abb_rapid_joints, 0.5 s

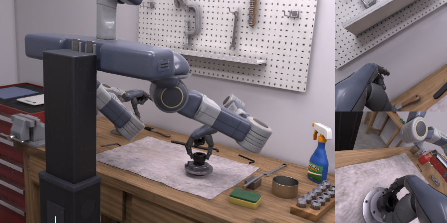R joints 42 65 -84 81 100 -85 -80, 434 -116 79, 0 0 -100, -44 90 -1, 44, tips 16 17 124, 24 75 125, 6 77 125, -9 41 57, -21 41 52. L joints -24 46 80 94 27 -79 -70, 601 299 161, 58 -22 -78, -79 10 -61, 69, tips 15 10 123, 15 -104 124, 6 -43 75, -10 -41 67, -21 -39 59. Torso joints 679. Base. Camera -932 -957 677, 78 57 -26, 60 -80 4
T_ROB_R: MoveAbsJ [42.1,65.0,-84.0,81.3,100.3,-84.6,-80.0], vmax, fine, tool0;
T_ROB_R: g_MoveTo 43.6;
T_ROB_R: Set_thumb [16.1,17.1,124.2];
T_ROB_R: Set_index [23.5,74.6,124.9];
T_ROB_R: Set_middle [6.5,76.6,125.4];
T_ROB_R: Set_ring [-9.5,40.9,57.2];
T_ROB_R: Set_little [-21.4,40.5,52.0];
T_ROB_L: MoveAbsJ [-24.0,45.9,80.0,93.9,26.6,-79.2,-69.8], vmax, fine, tool0;
T_ROB_L: g_MoveTo 68.6;
T_ROB_L: Set_thumb [14.8,10.0,123.5];
T_ROB_L: Set_index [14.9,-103.8,124.3];
T_ROB_L: Set_middle [6.3,-43.4,74.5];
T_ROB_L: Set_ring [-9.7,-40.5,66.6];
T_ROB_L: Set_little [-21.4,-38.9,59.4];
Set_torso [679.1];
Set_base [0.0,0.0,0.0];

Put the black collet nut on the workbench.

T_ROB_R: MoveAbsJ [26.9,71.0,-85.7,67.3,104.6,-101.8,-112.5], vmax, fine, tool0;
T_ROB_R: g_MoveTo 51.1;
T_ROB_R: Set_thumb [15.9,12.7,124.4];
T_ROB_R: Set_index [23.9,78.8,125.2];
T_ROB_R: Set_middle [6.3,81.0,125.5];
T_ROB_R: Set_ring [-9.5,40.8,58.2];
T_ROB_R: Set_little [-21.5,40.0,52.7];
T_ROB_L: MoveAbsJ [-24.1,46.0,80.0,94.4,26.6,-79.5,-69.5], vmax, fine, tool0;
T_ROB_L: g_MoveTo 68.8;
T_ROB_L: Set_thumb [14.7,10.0,123.5];
T_ROB_L: Set_index [14.8,-104.0,124.6];
T_ROB_L: Set_middle [6.3,-43.4,74.4];
T_ROB_L: Set_little [-21.2,-38.9,59.4];
Set_torso [678.0];
Set_base [0.1,0.0,0.0];
